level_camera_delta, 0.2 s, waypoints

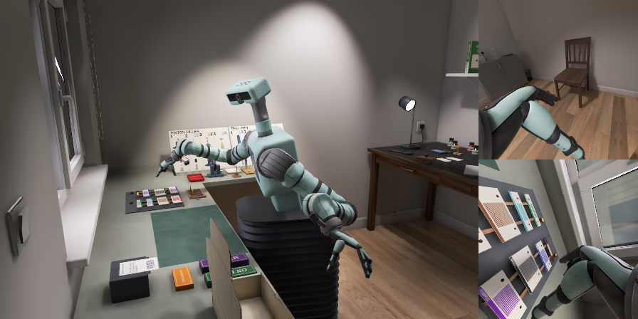R -414 542 1871, -17 91 38, -94 -4 -33, 60, tips 13 -11 103, 13 88 104, 5 37 63. L 284 533 866, -18 82 -54, -94 2 34, 81, tips 13 10 103, 18 -89 104, 3 -90 105. Base. Camera 649, -1 24 97, 100 2 0

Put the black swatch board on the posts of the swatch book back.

R506504510504504496499t500500500i500502500m500500500 L500500500t500500500i500500500m500500500
